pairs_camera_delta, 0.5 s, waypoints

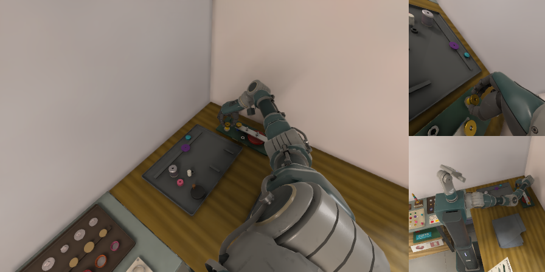R 112 -60 891, 0 65 76, -98 -17 14, 24, tips 15 25 125, 24 62 126, 6 65 125, -10 40 66, -21 39 59. Base. Head -46 48. Camera 683, 0 -67 -75

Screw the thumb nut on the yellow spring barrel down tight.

position x=+0 y=+1 z=+1 rotation rx=-0.1 ry=+11.2 rz=+12.5 grip=-19 thumb thumb_x=+1 thumb_y=+11 thumb_z=-2 index index_x=-1 index_y=-5 index_z=-2 middle middle_x=+0 middle_y=-5 middle_z=-1 ring ring_x=+0 ring_y=+0 ring_z=-5 little little_x=+1 little_y=+0 little_z=-3 | base forward=+0 left=+0 turn_left=+0.0
